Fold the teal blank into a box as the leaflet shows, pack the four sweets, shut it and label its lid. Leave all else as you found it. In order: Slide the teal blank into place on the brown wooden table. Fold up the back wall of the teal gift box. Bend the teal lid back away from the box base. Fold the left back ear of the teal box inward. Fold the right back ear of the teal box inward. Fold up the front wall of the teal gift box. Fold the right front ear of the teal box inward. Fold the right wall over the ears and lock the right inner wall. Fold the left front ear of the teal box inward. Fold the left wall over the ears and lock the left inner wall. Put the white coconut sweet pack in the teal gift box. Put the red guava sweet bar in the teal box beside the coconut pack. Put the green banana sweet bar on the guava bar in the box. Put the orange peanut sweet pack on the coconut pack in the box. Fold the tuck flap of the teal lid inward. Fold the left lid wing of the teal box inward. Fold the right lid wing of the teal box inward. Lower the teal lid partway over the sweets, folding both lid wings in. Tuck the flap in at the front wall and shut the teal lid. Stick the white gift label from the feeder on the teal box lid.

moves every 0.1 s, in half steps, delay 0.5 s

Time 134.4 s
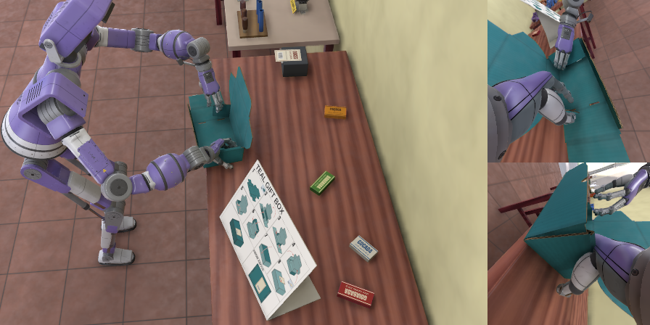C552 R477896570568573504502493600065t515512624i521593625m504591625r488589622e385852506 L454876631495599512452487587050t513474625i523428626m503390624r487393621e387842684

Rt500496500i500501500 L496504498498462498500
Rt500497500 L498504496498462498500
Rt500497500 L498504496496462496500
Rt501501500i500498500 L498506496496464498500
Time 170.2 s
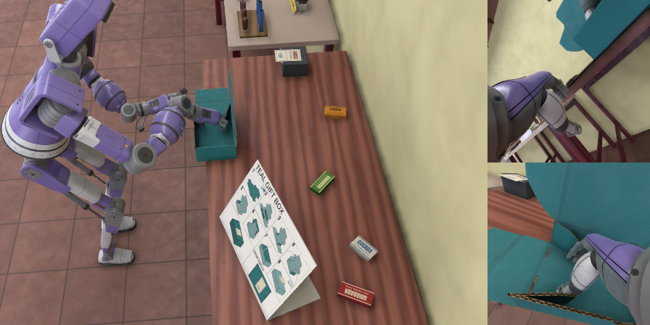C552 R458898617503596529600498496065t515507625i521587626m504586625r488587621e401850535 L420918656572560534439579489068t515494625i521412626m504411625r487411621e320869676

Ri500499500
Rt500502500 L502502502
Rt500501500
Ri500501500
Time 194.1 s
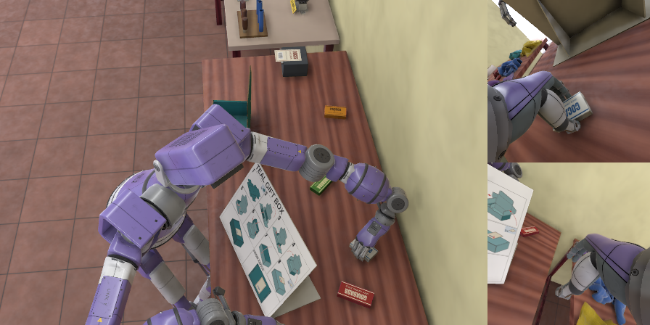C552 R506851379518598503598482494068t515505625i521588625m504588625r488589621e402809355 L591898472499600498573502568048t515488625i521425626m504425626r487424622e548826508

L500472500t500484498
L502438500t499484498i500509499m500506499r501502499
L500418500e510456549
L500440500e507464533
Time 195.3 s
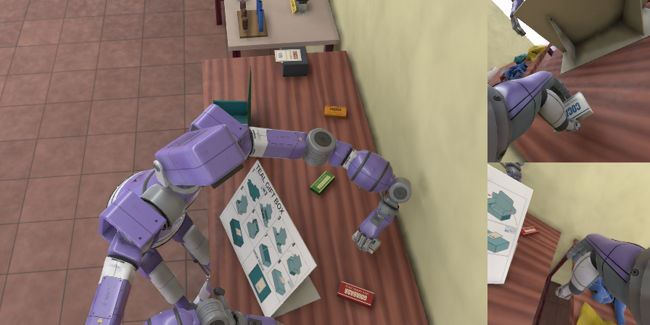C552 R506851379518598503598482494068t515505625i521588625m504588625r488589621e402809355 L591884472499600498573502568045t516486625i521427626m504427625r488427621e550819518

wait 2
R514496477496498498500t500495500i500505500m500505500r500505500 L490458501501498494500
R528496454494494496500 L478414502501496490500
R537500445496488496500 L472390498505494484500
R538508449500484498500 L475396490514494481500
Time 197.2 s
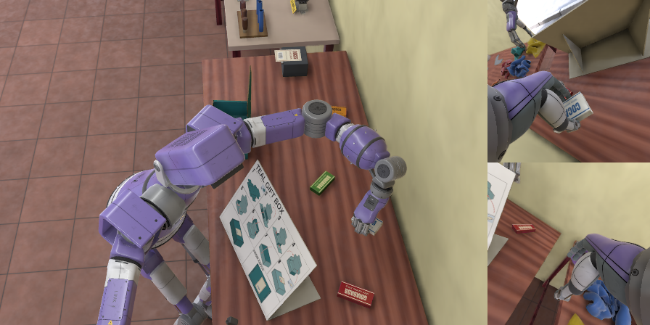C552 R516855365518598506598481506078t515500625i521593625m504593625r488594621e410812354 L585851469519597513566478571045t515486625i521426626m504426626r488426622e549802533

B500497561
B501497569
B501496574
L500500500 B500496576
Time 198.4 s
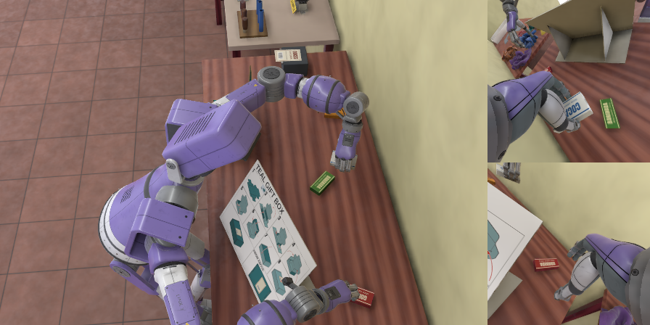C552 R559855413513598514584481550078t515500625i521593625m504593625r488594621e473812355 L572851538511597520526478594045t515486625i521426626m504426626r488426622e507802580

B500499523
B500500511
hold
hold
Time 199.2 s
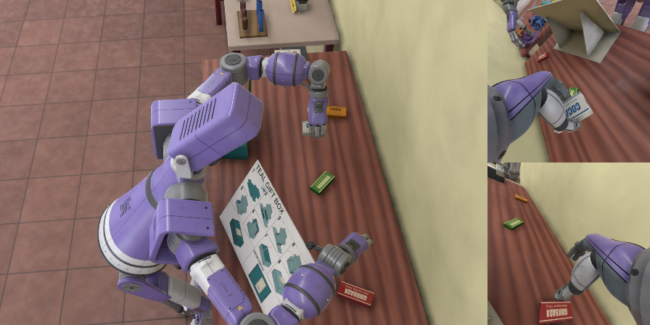C552 R570855444510598516570481569078t515500625i521593625m504593625r488594621e498812365 L553851568505597522503478598045t515486625i521426626m504426626r488426622e483802592

hold
R512512481498492502500i500499500m500499500r500499500
R521528464496484506500t500501500
R526548456493478507500
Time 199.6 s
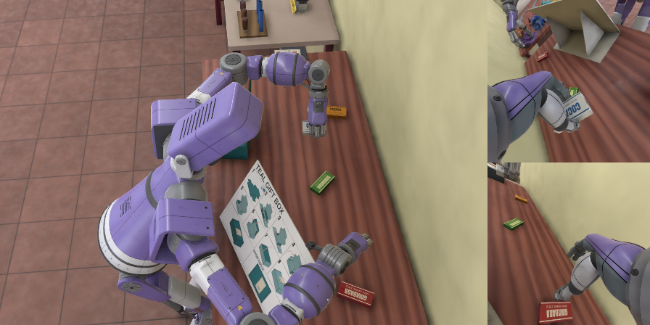C552 R570855444510598517570481569078t515500625i521593625m504593625r488594621e498812365 L553851568505597522503478598045t515486625i521426626m504426626r488426622e483802592

R526566456489474507500
R519580463488470505500
R513586471486470503500i500501500m500501500
R506588480486472499500
R499582490486476499500
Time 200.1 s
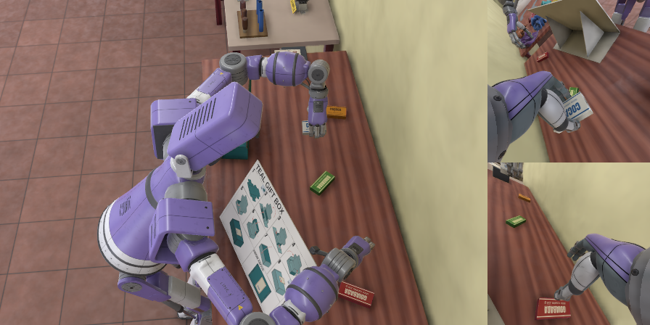C552 R573859439506599515565485574077t515500625i521592625m504592625r488593621e499813366 L553851568505597522503478598045t515486625i521426626m504426626r488426622e483802592

R496556496490486499500
hold
hold
hold
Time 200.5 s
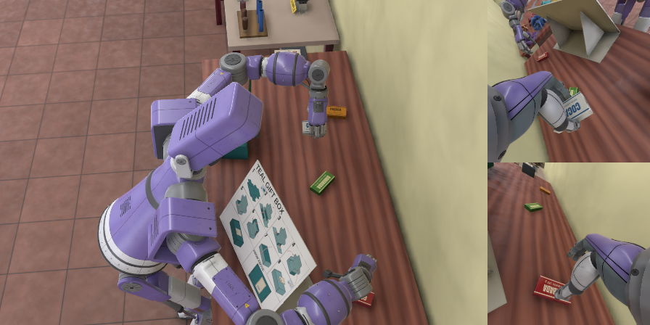C552 R577876431500600507548494587077t515501625i521593625m504593625r488593621e504820372 L553851568505597522503478598045t515486625i521426626m504426626r488426622e483802592

hold
hold
hold
R500498498
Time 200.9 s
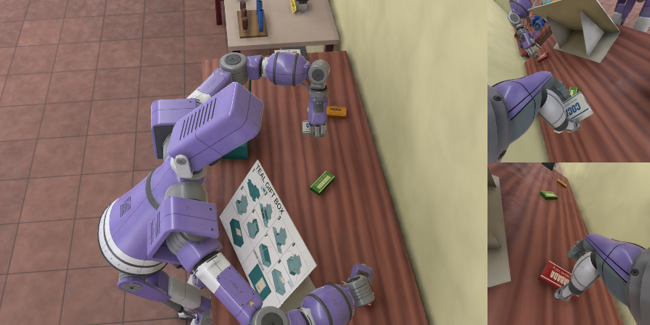C552 R576885430500600502540498592077t515501625i521593625m504593625r488593621e505823374 L553851568505597522503478598045t515486625i521426626m504426626r488426622e483802592

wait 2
R500500502500498500500
R502506502t500502500i500497500m500497500r500497500e504496502
R508534501t500504500i500495500m500495500r500494500e509510513
R514564499500498500500i500495500e512528525
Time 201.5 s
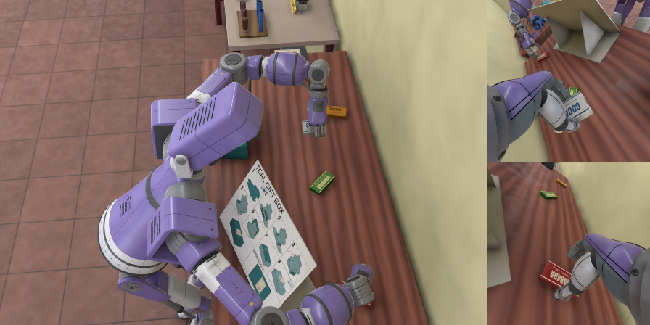C552 R576885430501600501540498591077t515501625i521593625m504593625r488593621e505823374 L553851568505597522503478598045t515486625i521426626m504426626r488426622e483802592

R510566499t500504500i500495500m500495500r500495500e510532525
R504546498t500504500i500495500m500495500r500495500e505520514
R500522500i500495500m500495500r500495500
Rt500504500i500495500m500495500r500495500
Rt500504500i500495500m499495500r500495500
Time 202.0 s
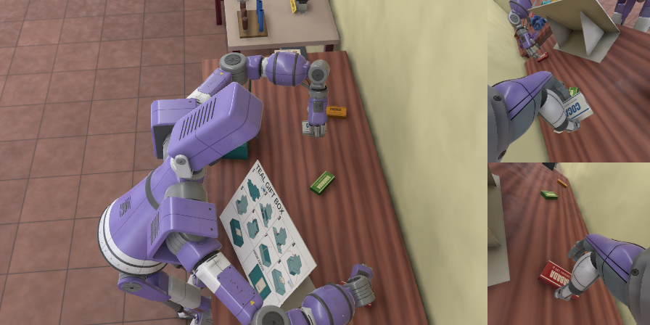C552 R577887430501600502540498592073t515503625i521590625m504591625r488590621e506823375 L553851568505597522503478598045t515486625i521426626m504426626r488426622e483802592

Ri500495500m499495500r500495500
Rt500504500i500495500m500495500r500495500
Rt500504500i500495500m500495500r500495500
Rt500504500i500495500m500495500r500495500
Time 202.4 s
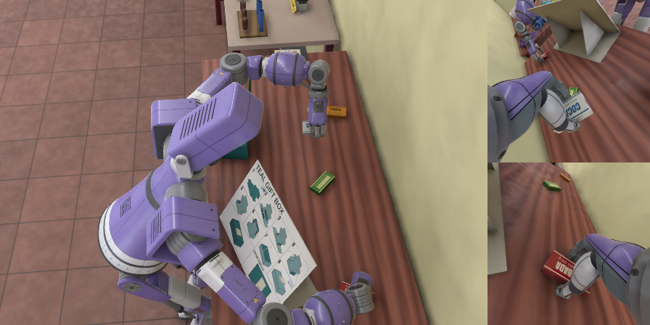C552 R578898430500600502539498592061t515507625i521583625m505584625r488583621e507828378 L553851568505597522503478598045t515486625i521426626m504426626r488426622e483802592

Rt500504500i500495500m500495500r500495500
Rt499500500i500499500m501500500r500501500
Rt500507499i500498499m500500499r500499500
Rt500513498i500495499m500498499
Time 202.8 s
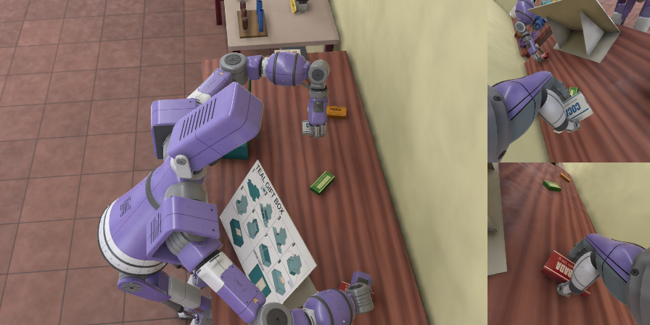C552 R578898430500600502539498592051t515512625i521577625m504578625r488577621e507828378 L553851568505597522503478598045t515486625i521426626m504426626r488426622e483802592

Rt501516498i499492499m500496499
R500488500r500497500 Lt501484498m500506498
R500472500t500515498i499490498m500494499
R500440500r500497499
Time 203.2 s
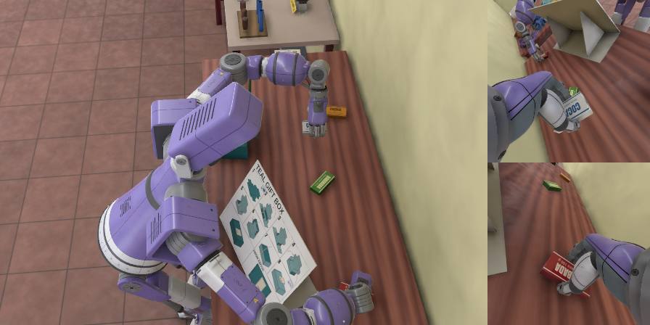C552 R578898430500600502539498592048t515512625i521575626m504575625r488575622e507828378 L553851568505597522503478598045t515486625i521426626m504426626r488426622e483802592

R500418498m500495499r500497499
R500438500i500491499
R500474500
hold
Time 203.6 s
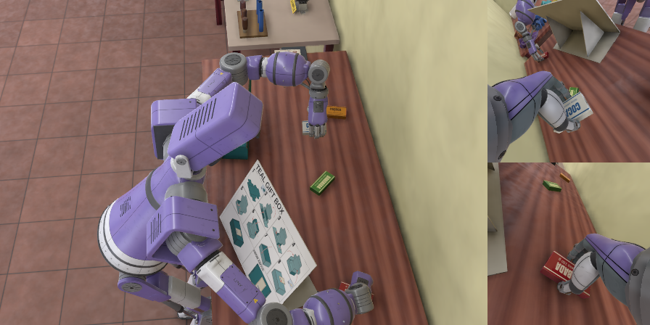C552 R578897430500600502539498592045t516515624i521575625m504575625r487574622e507827378 L553851568505597522503478598045t516486625i521426626m504427625r488426622e483802592

hold
R492466497494502497500 L501492492502500504500
R482434494486504497500 L501486484505500508500
R483424489482508496500 L500486480507502509500
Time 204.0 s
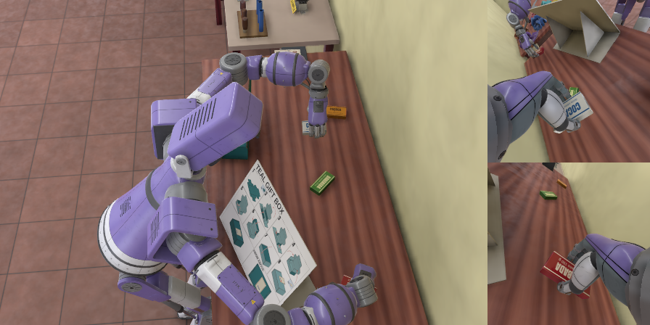C552 R578884430501600501539498592045t516514624i521574625m504574625r487573621e506822375 L553851568505597522503478598045t516486625i521426626m504427625r488426622e483802592

R487434487478508498500e497456486 L500492480505504508500
R501446494480508498500e508464499 L499496488
R510456501484506497500
R510474503490504499500
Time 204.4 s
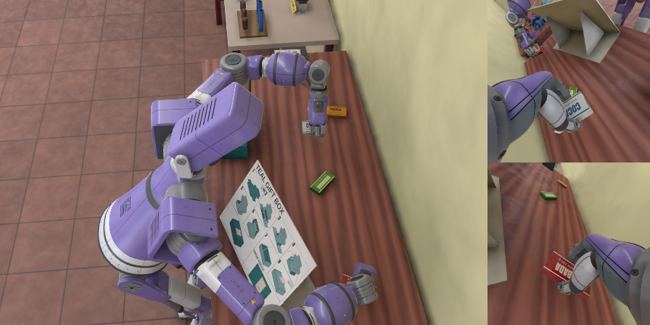C552 R577879429502600499540501592045t516514624i521574626m504574625r487573621e505819372 L553850567503597523503477597045t516486625i521426626m504427625r488426622e485802591

L500500500
Lt499484497
Rt499515498
hold
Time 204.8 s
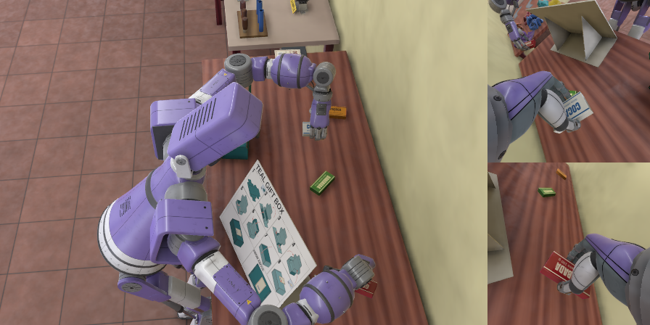C552 R576867427503599484545513588045t516514624i521574626m504574625r487573621e505811371 L553848564499597526506474596045t516486625i521426626m504427625r488426622e488801589

hold
hold
R498500500
hold
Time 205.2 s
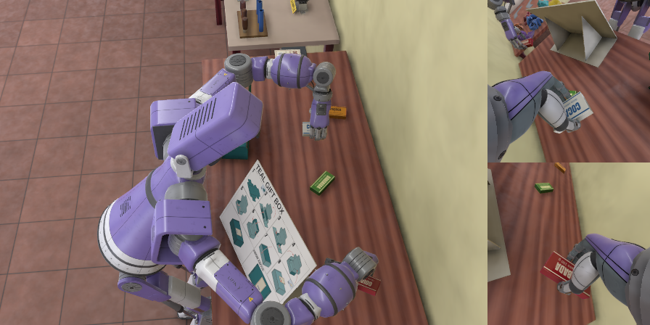C552 R577864427503598481546515587045t516514624i521574626m504574625r487573621e506811372 L553849564499597526506474597045t516486624i521426626m504427625r488426622e488801589

hold
hold
hold
B499502500
B498505500
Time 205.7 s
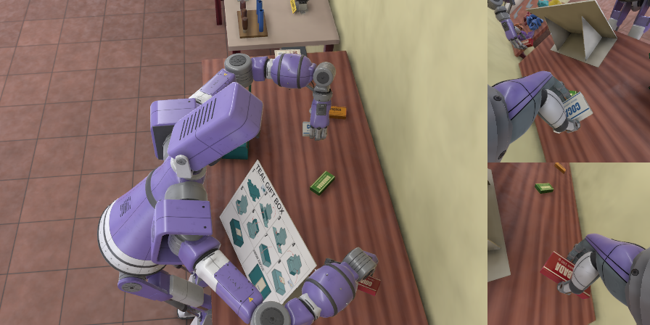C552 R576865427503598481546515587045t516514624i521574626m504574625r487574621e506811372 L553849564499597526506475597045t515486624i521427626m504427625r488426622e488801589

B497509499
B497511499
Rt498515498 B496514499
B495516500
B494519500
B493521499
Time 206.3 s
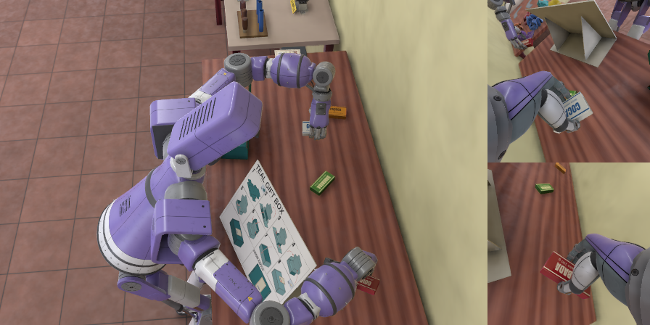C552 R576865428503598481546515587045t516514624i521574626m504574625r487574621e506811372 L553849565499597526506474596045t515486624i521427626m504427625r488426622e487801590

B493524499
B492526499
B491528499
B491530499
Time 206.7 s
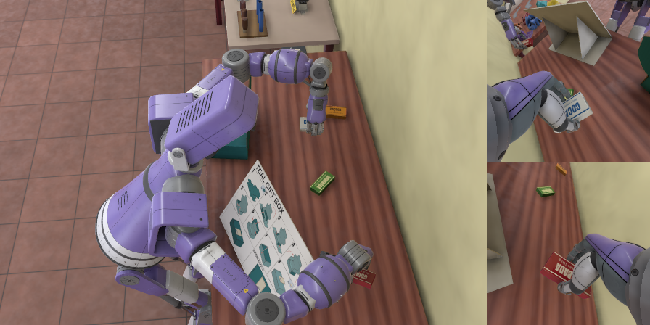C552 R573865435503598481546515587045t515514624i521574626m504574625r487574621e502811379 L550849572499597526506474596045t515486624i521427626m504427625r488426622e485801597

B491531499
B490534498
B489534498
B488536498
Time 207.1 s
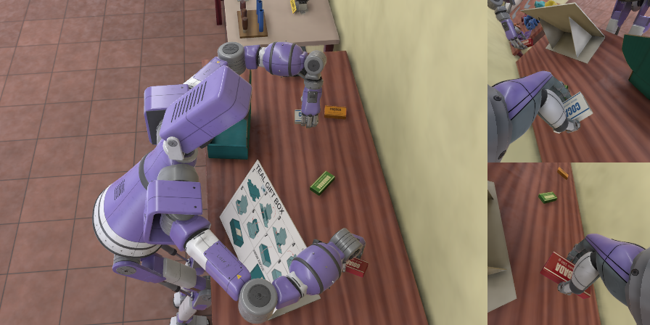C552 R568865445503598481547515587045t515514624i521574626m504574625r487574621e497811390 L546849582499597526507474596045t515486624i521427626m504427625r488426622e480801608

Rt500516498 B488537499
B488539499
B488540499
B488540498
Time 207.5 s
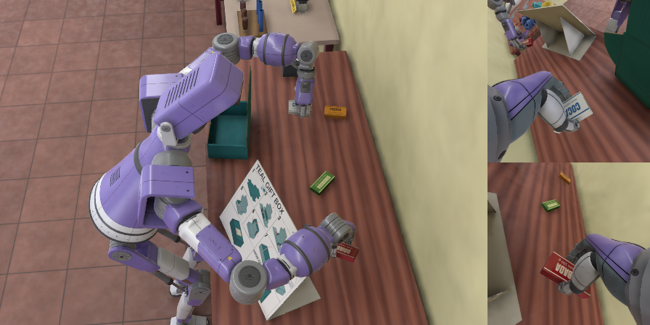C552 R562865458503598481547515587045t515514624i521574626m504574625r487574621e491811403 L541849595500597526507475596045t515486624i521427626m504427625r488426622e475801621

Lt501484498r499501500 B488541498
B487540498
B487540498
B487541498
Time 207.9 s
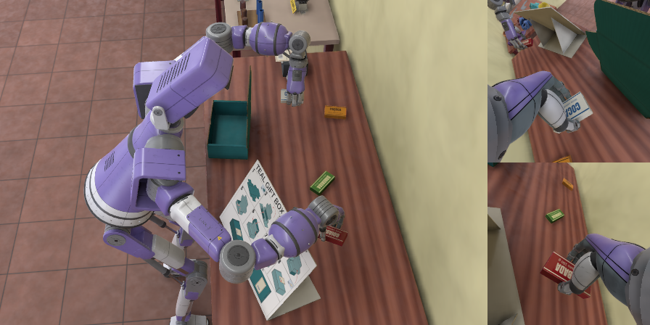C552 R556865473503598481547515587045t515514624i521574626m504574625r487574621e484811418 L534849610500597526507475596045t515486624i521427626m504427625r488426622e469801636

B488540499
B488540499
B488540498
Rt501516498 B488539498
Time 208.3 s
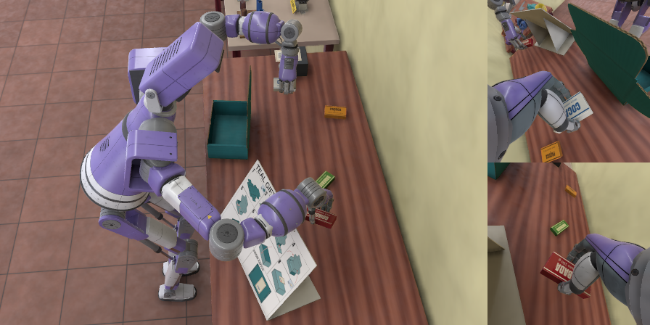C552 R549865487503598481548515586045t515514624i521574626m504574625r487574621e479811431 L529849624500597526508475596045t516486624i521427626m504427625r487426622e464801649

B488537499
B489536499
B489535498
B490533498
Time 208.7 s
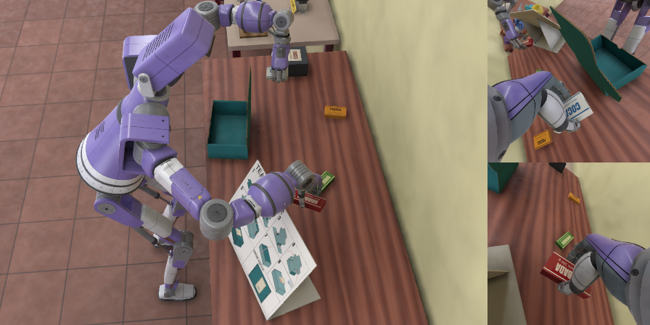C552 R541865505502598481548515586045t515514624i521574626m504574625r487574621e470811451 L522849642500597526508474596045t516486624i521427626m504427625r487426622e457801669

B490531499
B491530499
Lt499484498i500509498r501501500 B491528499
B492526499
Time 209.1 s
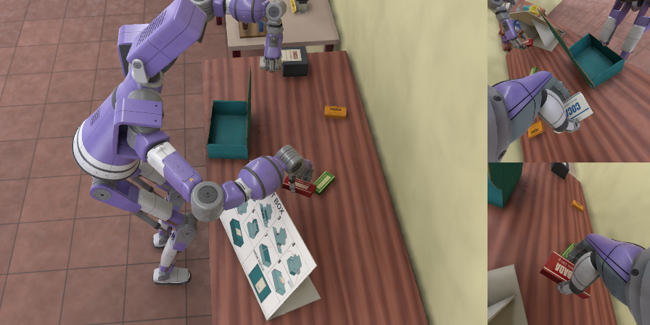C552 R535865519502598481549515586045t515514624i521574626m504574625r487574621e463811466 L516849657500597526509475596045t516486624i521427626m504427625r487426622e451801684

B493523499
B494520499
B494518499
B495516499
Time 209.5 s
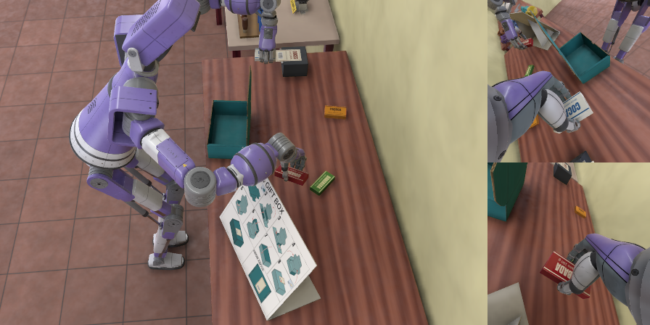C552 R530865531502598481549515586045t515514624i521574626m504574625r487574621e458811478 L511849669500597526509475596045t516486624i521427626m504427625r487426622e447801696

B496513500
B497510500
B498508500
Lt501484498 B498505499
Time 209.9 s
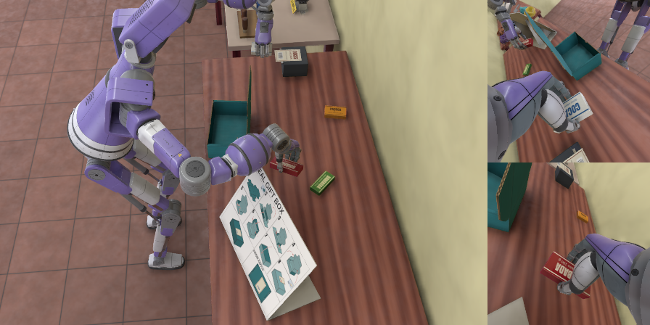C552 R526865540502598481549515586045t515514624i521574626m504574625r487574621e454811487 L508849677500597526509475596045t515486624i522427625m504427625r488426622e443801705

hold
hold
hold
hold
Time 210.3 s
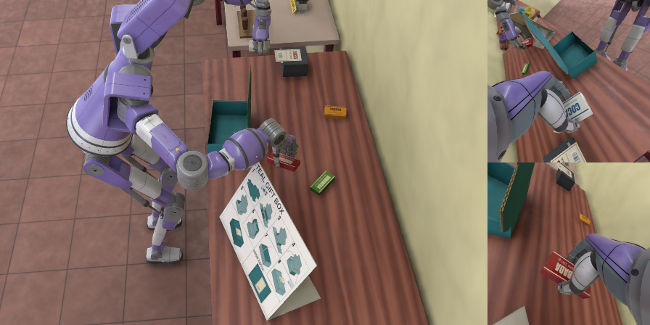C552 R525865544502598481549515586045t515514624i521574626m504574625r487574621e452811491 L506849682500597526509475596045t515487624i522427625m504427625r488426622e442801710

hold
hold
hold
L466506475498498498500
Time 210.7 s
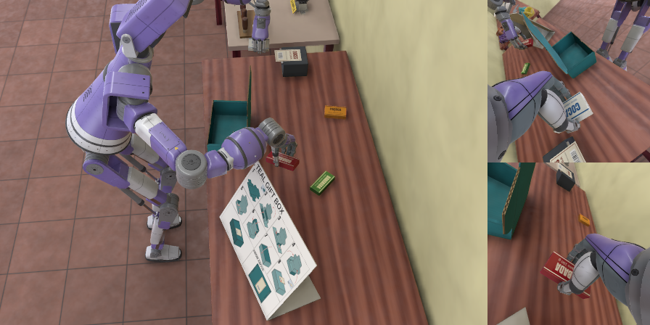C552 R524865544502598481549515586045t515514624i521574626m504574625r487574621e452811492 L506849682500597526510474596045t515487624i522427625m504427625r488426622e442801710

L432512450496496498500
L417516437492496495500
L421516433490498495500t502484498
L426518429490498497500
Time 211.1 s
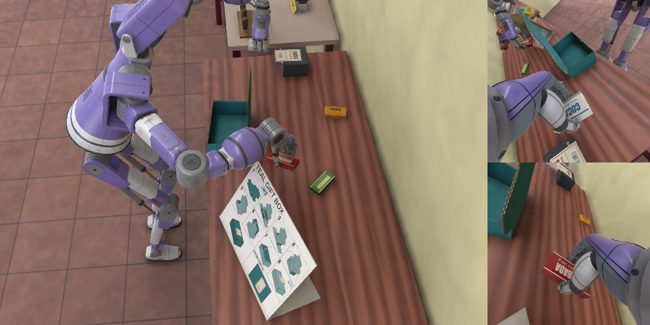C552 R524865544502598481549515586045t515514624i521574626m504574625r487574621e452811492 L506849682500597526510475596045t515487624i522427625m504427625r488426622e442801710

L430520424488498497500
L441522421486500497500e477506510
L447524415486500497500e492504503
L457526412486500499500
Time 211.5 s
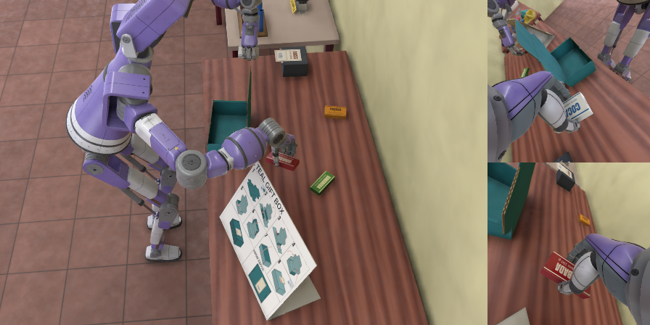C552 R524865544502598481549515586045t515514624i521574626m504574625r487574621e452811492 L491852670503598522507478597045t515487624i522427625m504427625r488426622e430803717

L466530409486502501500
L478532408486502503500
L486538404486500503500
L496540405488500505500e555528465
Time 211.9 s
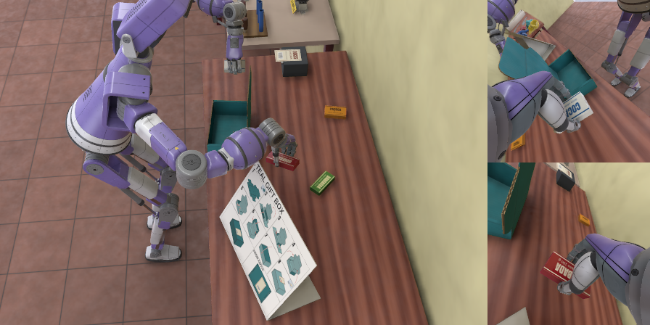C552 R524865544502598481549515586045t515514624i521574626m504574625r487574621e452811492 L478856653505599514505486599045t516487624i522427625m504427625r488426622e426805719

L502540412490500505500e558528459
L506538428494500505500e547528464
L506540454496498504500e531528470
L506560472e518532475
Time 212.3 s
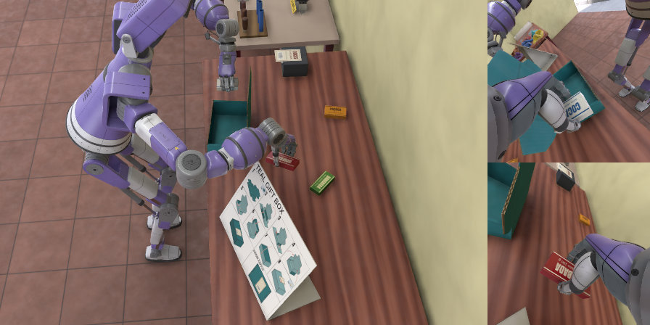C552 R524865544502598481549515586045t515514624i521574626m504574625r487574621e452811492 L473864633504600504506495600045t516487624i522427625m504427625r488426622e433810715

L505582486e508540481
L507596493e504544480
L506596495e504544480
L504574496
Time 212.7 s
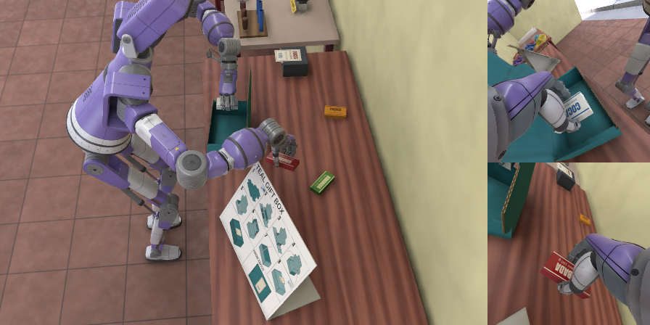C552 R524865544502598481549515586045t515514624i521574626m504574625r487574621e452811492 L473871619500600499506501600045t516487624i522427625m504427625r488426622e442814708

L502544498
L500518500t500484498
hold
hold
